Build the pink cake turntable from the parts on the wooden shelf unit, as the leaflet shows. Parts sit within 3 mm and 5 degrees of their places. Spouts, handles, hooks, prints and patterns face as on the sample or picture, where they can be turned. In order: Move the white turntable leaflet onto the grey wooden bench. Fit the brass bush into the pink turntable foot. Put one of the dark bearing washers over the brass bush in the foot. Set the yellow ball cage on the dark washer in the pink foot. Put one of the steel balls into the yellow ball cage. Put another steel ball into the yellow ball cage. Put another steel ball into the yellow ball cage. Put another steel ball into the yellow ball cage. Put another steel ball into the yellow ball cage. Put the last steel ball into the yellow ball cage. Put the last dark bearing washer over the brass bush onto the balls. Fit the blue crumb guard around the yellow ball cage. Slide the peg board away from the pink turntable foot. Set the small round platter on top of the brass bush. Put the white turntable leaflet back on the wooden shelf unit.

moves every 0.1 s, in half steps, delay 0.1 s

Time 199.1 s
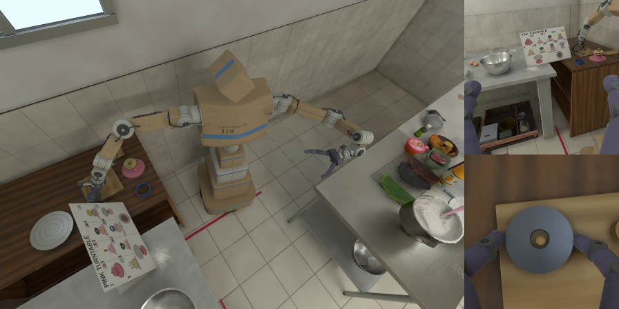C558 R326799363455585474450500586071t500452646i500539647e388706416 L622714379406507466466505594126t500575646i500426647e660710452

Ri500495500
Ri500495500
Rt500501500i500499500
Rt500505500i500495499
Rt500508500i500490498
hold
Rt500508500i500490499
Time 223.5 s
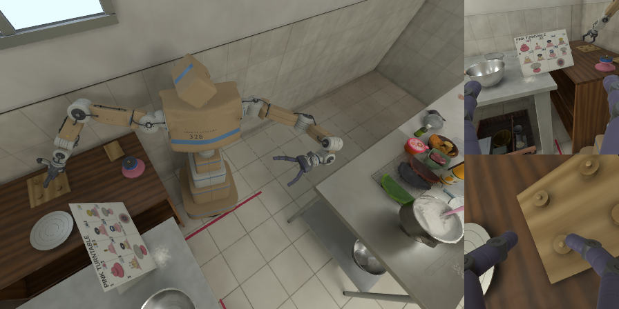C558 R273778372441570458494547588050t500467646i500533647e344687427 L580714368406507466466505594126t500575646i500426647e618710440

R506468502467520503500e500498534
R504468501469520504500e501500532
R504468501467520503500
R504470499470518502500
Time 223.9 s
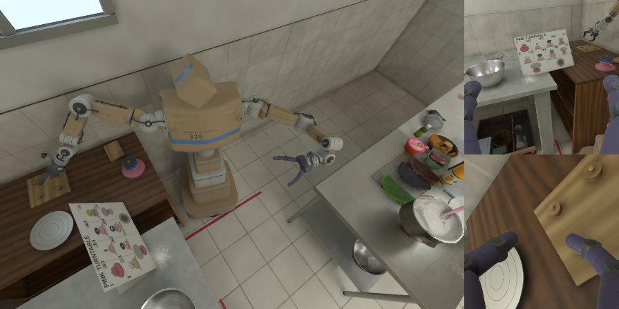C558 R273771372433558453505567574050t500467646i500533647e345687433 L580714368406507466466505594126t500575646i500426647e618710440

R504468499470518502500
R506470502469520504500
R506472500469520504500
R508474496467520503500
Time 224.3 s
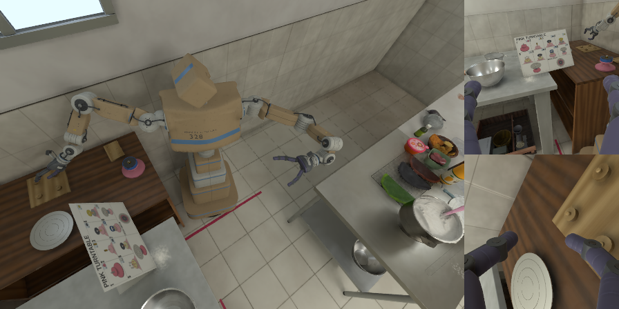C558 R274765372426546451513581557050t500467646i500533647e345688437 L580714368406507466466505594126t500575646i500426647e618710440

R510476497467520503500
R512478496469520504500
R513480494469520504500
R516486491470520502500
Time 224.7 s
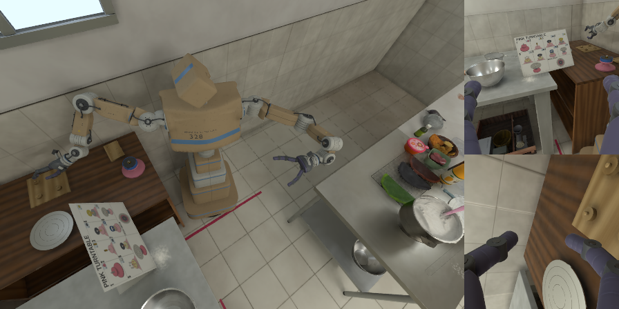C558 R276760371418533453518592534050t500467646i500533647e344691438 L580714368406507466466505594126t500575646i500426647e618710440

R519490490470518502500
R519492490473516503500
R515494493480514503500
R510496495487508502500
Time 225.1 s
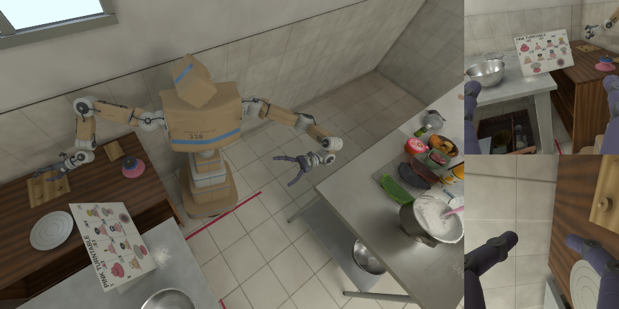C558 R279759368412523459519597512050t500467646i500533647e343695435 L580714368406507466466505594126t500575646i500426647e618710440

Re498510499
hold
hold
hold
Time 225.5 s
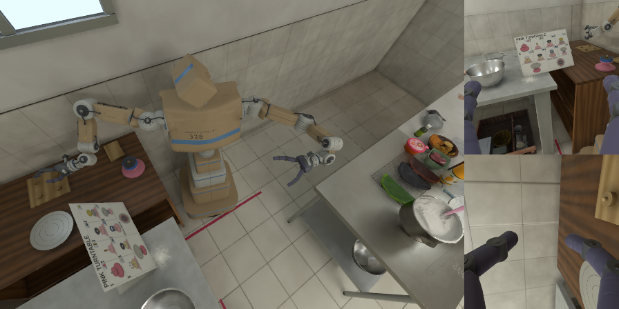C558 R280758368411521460519598508050t500467646i500533647e343697435 L580714368406507466466505594126t500575646i500426647e618710440

hold
R499498502
hold
R499496502
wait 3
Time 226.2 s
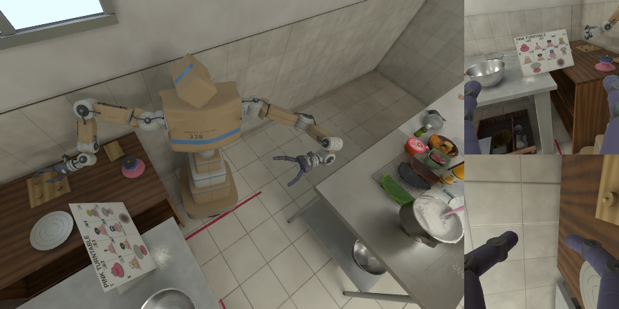C558 R280758368411521460519598508050t500467646i500533647e343697435 L580714368406507466466505594126t500575646i500426647e618710440

Rt500502501i500499501
Rt500514503i500494504
Rt500536502i500488507
Rt500555493i500482507
Rt500556483i500480505
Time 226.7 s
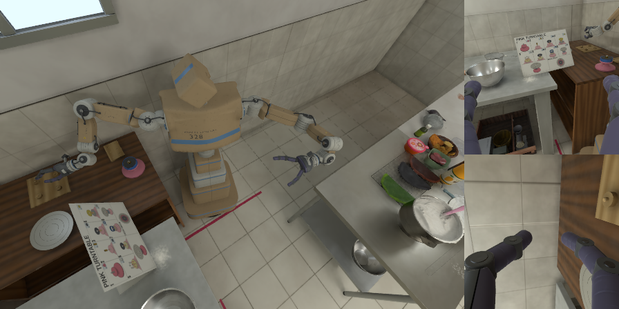C558 R280758368411521460519598508008t500500649i500525654e343697435 L580714368406507466466505594126t500575646i500426647e618710440

hold
Rt500522487i500485499
Rt500517488i500483499
Rt500515489
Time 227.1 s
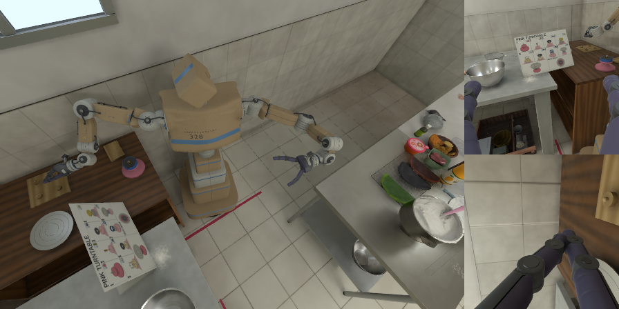C558 R280758368411521460519598508000t500521644i500531658e343697435 L580714368406507466466505594126t500575646i500426647e618710440

Rt500495501i500483499
Rt500486505
Rt500484505
Rt500485504i500489499
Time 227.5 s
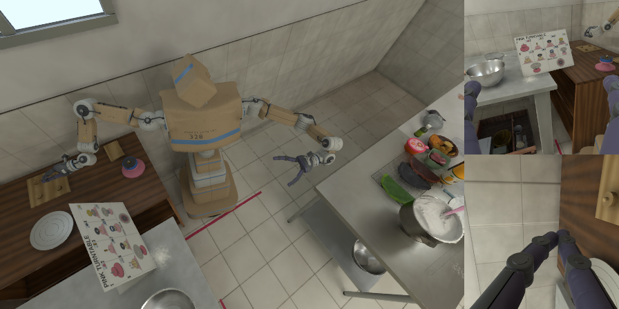C558 R280758368411521460519598508000t500506650i500520658e343697435 L580714368406507466466505594126t500575646i500426647e618710440

Rt500485503
Rt500484503
Rt500484502
Rt500484501
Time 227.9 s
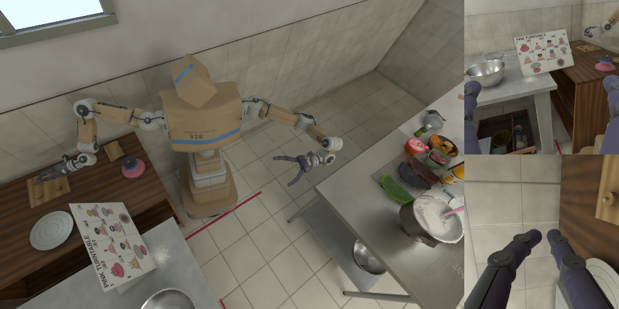C558 R280758368411521460519598508010t500487654i500513657e343697435 L580714368406507466466505594126t500575646i500426647e618710440

Rt500484499
Rt500487498
Rt500487497
Rt500487497
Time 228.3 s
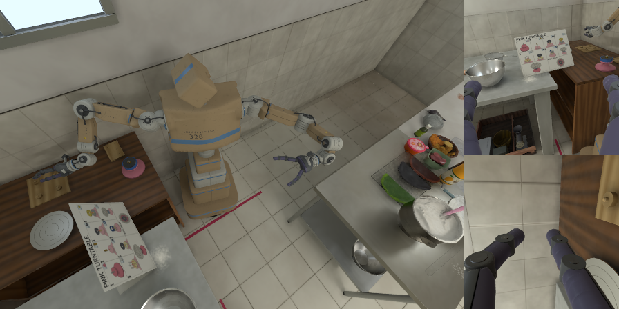C558 R280758368411521460519598508028t500469652i500513657e343697435 L580714368406507466466505594126t500575646i500426647e618710440

Rt500493497
Rt500500497 B498500503
Rt500505497 B492503514
Rt500507497 B483507531
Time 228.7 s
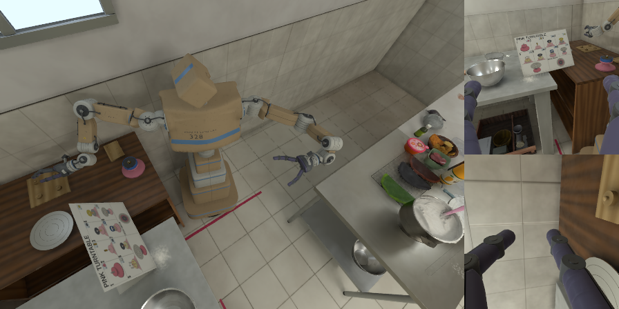C558 R281759365411521458519598509032t500465648i500513657e343697435 L581714370407507465465505594126t500575646i500426647e618710444

B473511548
B466513559
B462514566
B463514566
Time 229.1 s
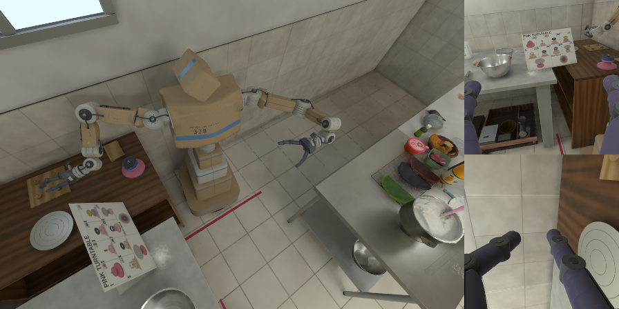C558 R298758350419521445517598511027t500470646i500513657e348696427 L594714402414507450450505587126t500575646i500426647e619710480

B467512559
B474510546
B484507529
hold
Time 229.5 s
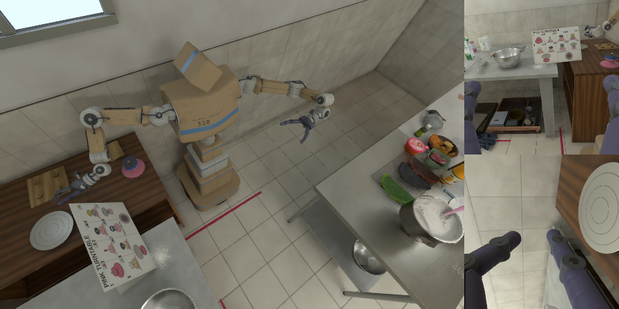C558 R315758338427521434516598513027t500470646i500513657e354697421 L601714430421507439439505579126t500575646i500426647e615710510

hold
hold
hold
hold
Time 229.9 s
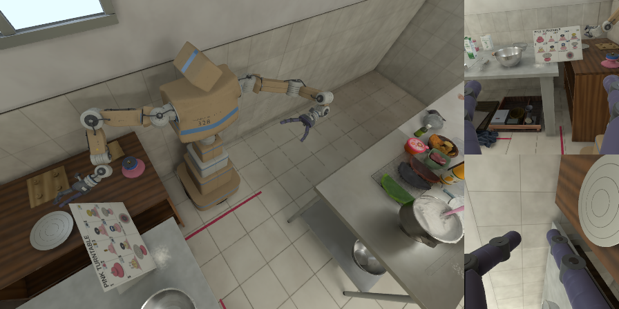C558 R315759337428521434516598514027t500470646i500513657e354697421 L601714429421507439439505579126t500575646i500426647e615710510

hold
hold
hold
hold
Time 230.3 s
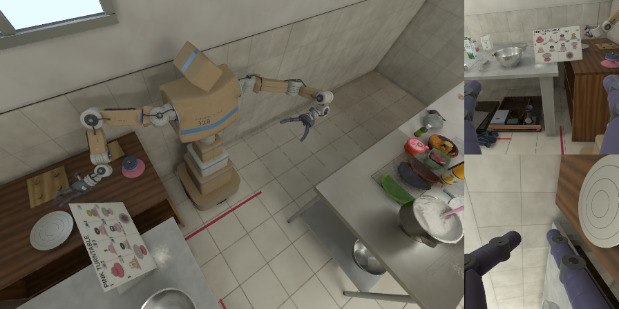C558 R315758337428521434516598514027t500470646i500513657e354697421 L601714429421507439439505579126t500575646i500426647e615710510

hold
hold
R500504503e505494486 L500506503e501506498
R500518503e513494470 L500520503e501522498
R502534501e518506461 L499536502e501540498
